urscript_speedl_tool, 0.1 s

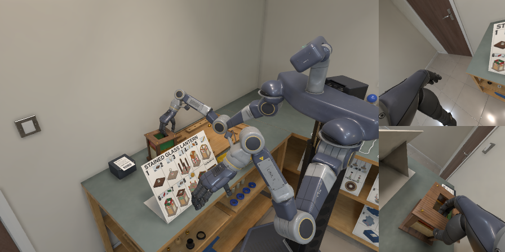R -162 767 1280, -2 100 -2, -81 -2 -58, 34, tips 16 21 124, 24 69 126, 6 69 125, -10 43 56, -22 41 51. L 48 600 582, 0 100 0, 97 0 26, 96, tips 15 12 123, 21 -106 124, 4 -106 125, -13 -107 122, -28 -104 102. Base. Camera 963, -2 49 87, 100 4 0

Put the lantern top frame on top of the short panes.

speedl(in_tool([0.000, 0.007, -0.009, 0.00, 0.00, 0.00]), a=5) # right
rq_move(183) # right
set_thumb([-0.021, -0.160, 0.035]) # right
set_index([0.011, 0.089, 0.016]) # right
set_middle([0.005, 0.089, 0.026]) # right
set_ring([0.000, 0.000, 0.000]) # right
set_little([0.000, 0.000, 0.000]) # right
speedl(in_tool([0.000, 0.000, 0.000, 0.00, 0.00, 0.00]), a=5) # left
rq_move(0) # left
set_thumb([0.000, 0.000, 0.000]) # left
set_index([0.000, 0.000, 0.000]) # left
set_middle([0.000, 0.000, 0.000]) # left
set_ring([0.000, 0.000, 0.000]) # left
set_little([0.000, 0.000, 0.000]) # left
set_base([0.000, 0.000, 0.00])
